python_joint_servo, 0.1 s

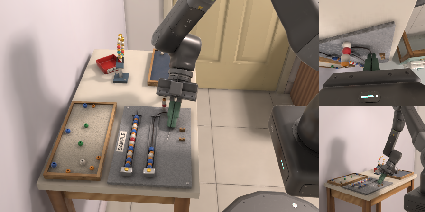R joints 25 53 94 52 60 37, 455 -64 16, 13 69 -71, -98 19 0, 1. Torso joints 484. Base. Camera 443 575 637, 6 -75 -66, -100 -7 0
arm.servo_j([0.445, 0.929, 1.642, 0.908, 1.048, 0.644])
arm.gripper.move(0.001)
torso.move(0.484)
base.move(0.000, 0.000, 0.000)

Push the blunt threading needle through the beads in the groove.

arm.servo_j([0.439, 0.889, 1.659, 0.894, 1.046, 0.613])
arm.gripper.move(0.000)
